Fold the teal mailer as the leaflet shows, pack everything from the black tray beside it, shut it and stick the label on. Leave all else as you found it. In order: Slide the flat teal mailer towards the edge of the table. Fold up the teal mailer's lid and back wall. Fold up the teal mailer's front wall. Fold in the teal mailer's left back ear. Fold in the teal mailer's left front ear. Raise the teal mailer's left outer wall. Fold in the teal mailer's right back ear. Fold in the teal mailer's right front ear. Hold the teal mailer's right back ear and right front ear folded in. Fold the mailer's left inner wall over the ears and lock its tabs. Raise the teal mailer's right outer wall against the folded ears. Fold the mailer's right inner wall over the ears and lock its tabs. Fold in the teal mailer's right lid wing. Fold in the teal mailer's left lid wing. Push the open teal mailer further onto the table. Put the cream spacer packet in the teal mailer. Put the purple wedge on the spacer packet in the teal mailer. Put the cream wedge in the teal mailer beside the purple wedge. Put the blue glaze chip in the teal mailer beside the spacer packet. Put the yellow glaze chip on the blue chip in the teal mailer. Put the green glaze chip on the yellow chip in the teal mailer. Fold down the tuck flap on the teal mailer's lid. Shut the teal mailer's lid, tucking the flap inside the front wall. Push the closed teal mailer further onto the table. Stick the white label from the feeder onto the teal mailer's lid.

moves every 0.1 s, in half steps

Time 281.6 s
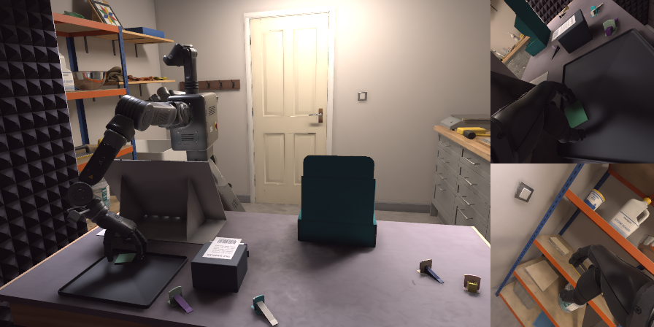C514 R335554748458591494410458486057t515510624i524583626m507583625r490540567l479539559e440536799 L405626479502600500400502492070t515496624i524411625m507411625r490459566l479461560e408526527

L498502504
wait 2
Lt500494500i500505500m500505500
L498500504
Li500505500m500505500
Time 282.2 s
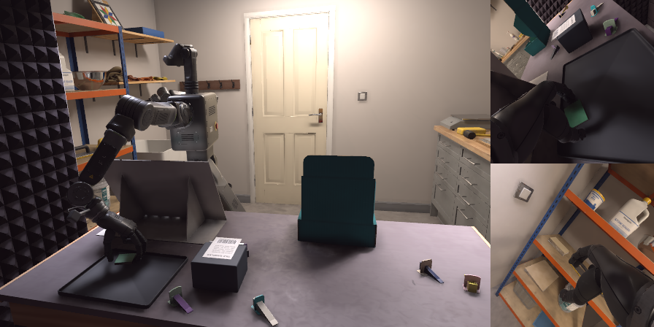C514 R335554748458591494410458487057t515510624i524583626m507583625r490540567l479539559e440536799 L405626479501600500400501492067t515495624i524414625m507413625r490459566l479461560e408525527

L499500502t500494500i500505500m500505500
Lt500494500i500505500m500505500
Li500505500m500505500
Lt500494500i500505500m500505500
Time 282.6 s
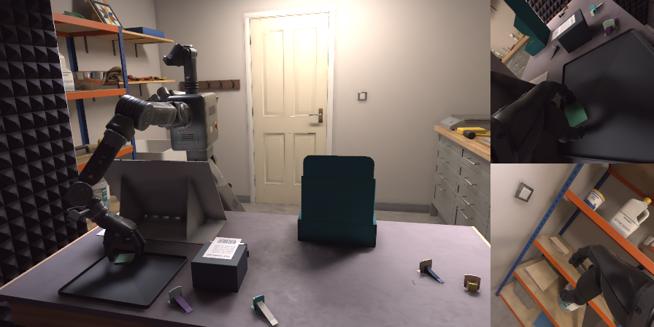C514 R335554748458591494410458487057t515510624i524583626m507583625r490540567l479539559e440536799 L405626479501600500400501492056t515491624i524421625m507420625r490459566l479461560e408525527

Li500505500m500505500
Lt500494500i500505500m500505500
Lt500494500i500505500m500505500
Li500505500m500505500
